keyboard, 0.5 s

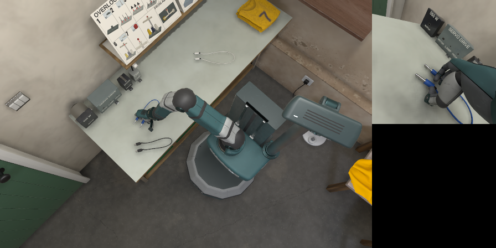R -286 1580 534, -6 100 -6, -87 -2 49, 9, tips 18 29 106, 18 64 107, 6 43 75. Base. Camera 1583, -2 95 31, 100 2 0

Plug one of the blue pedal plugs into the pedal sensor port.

> x8 thumb 0 4 0 index 1 -8 0
